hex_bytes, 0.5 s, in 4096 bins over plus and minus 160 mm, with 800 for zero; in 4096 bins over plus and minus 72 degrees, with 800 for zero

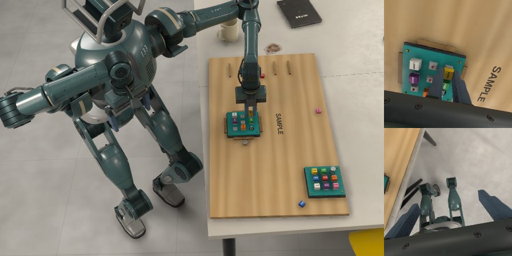R -270 1076 983, 0 100 0, -75 0 -66, 110. L 113 1391 1261, 1 100 0, 100 -1 -1, 16. Base. Camera 1450, -6 76 65, 100 8 0

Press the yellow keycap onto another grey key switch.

8008008008008008000007FB8058C780D80580DFEE800800800
